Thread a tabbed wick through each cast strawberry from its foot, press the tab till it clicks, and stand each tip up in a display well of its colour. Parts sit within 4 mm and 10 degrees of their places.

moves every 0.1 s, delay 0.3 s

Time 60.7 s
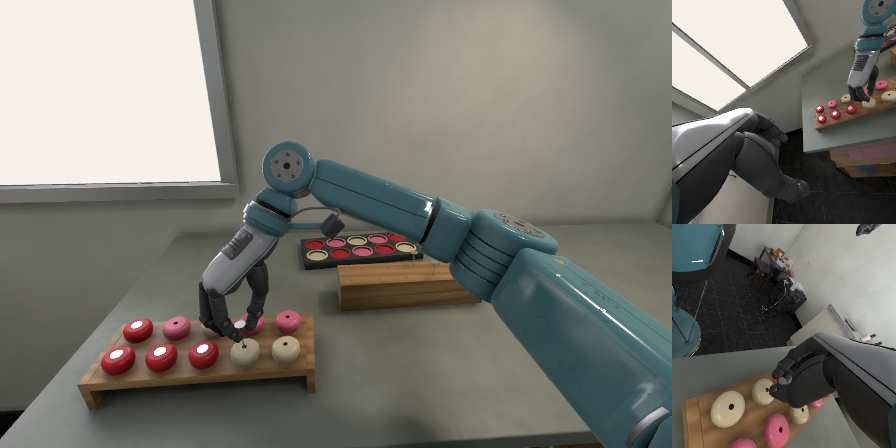C524 R467580334500600500424500435007t516536624i523557625m507558625e548550333 L435523271500600500557500418066t515493624i521413626m504413625e398499203 E466524

hold
hold
R500499500t499497501i500504500m500504500
Rt499491501i500510500m500509500
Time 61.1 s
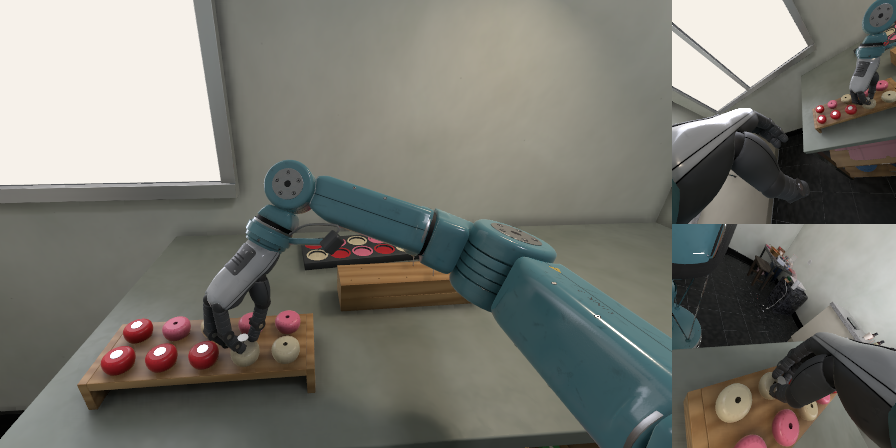C524 R467584335500600500424500435007t516536624i523557625m507558625e548552332 L435523271500600500557500418066t515493624i521413626m504413625e398499203 E466524

R497498498t500486500i500514500m500514500
R494497495t500484500i500516500m500516500e496495500
R491498492m500511500
R488499490
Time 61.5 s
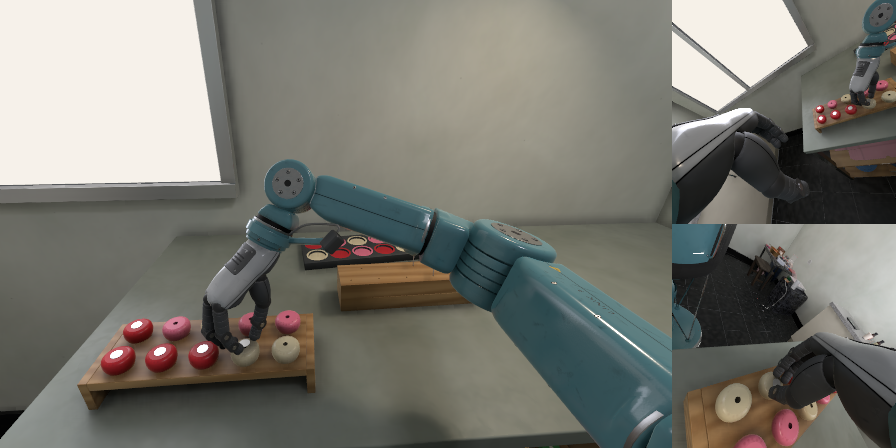C524 R467584335500600500424500435018t515531625i523563625m507563625e548552332 L435523271500600500557500418066t515493624i521413626m504413625e398499203 E466524

R488501490
R490502492
R495505495
R499509499
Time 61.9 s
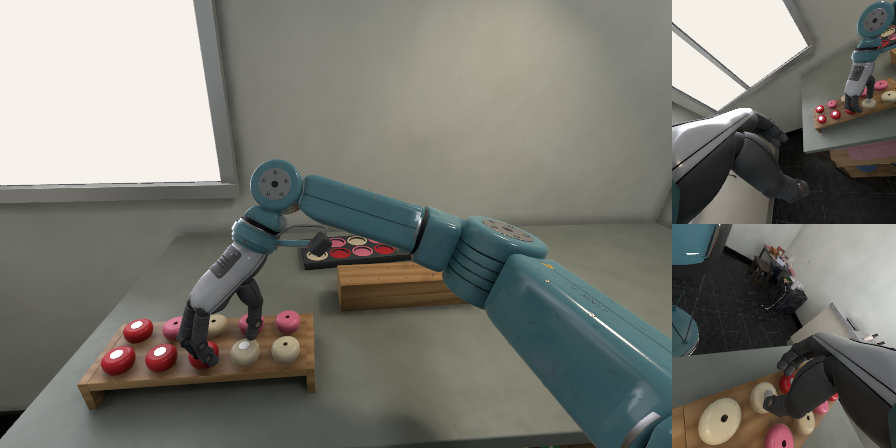C524 R462583331500600500424500435044t515517625i524577625m507577625e546551332 L435523271500600500557500418066t515493624i521413626m504413625e398499203 E466524

R500516500
R500523501
R501524501
Rt501503500
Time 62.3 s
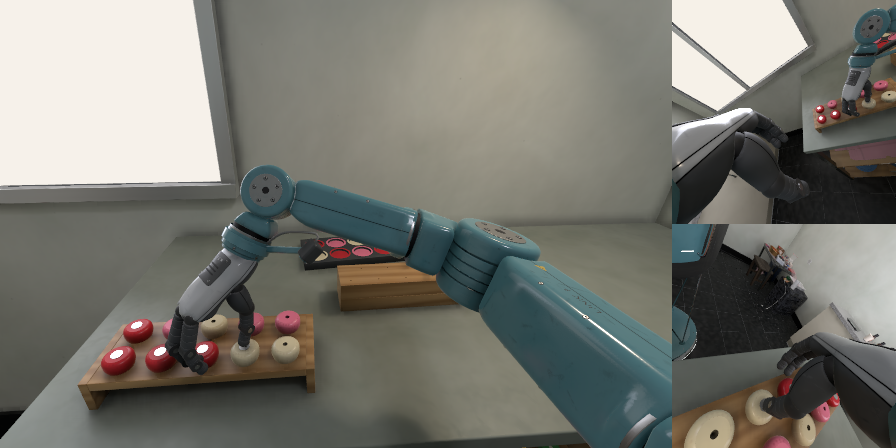C524 R460584330500600501424500435046t515516624i524577625m507577625e544551332 L435523271500600500557500418066t515493624i521413626m504413625e398499203 E466524

hold
Rt501504501
R501520502
R501509502
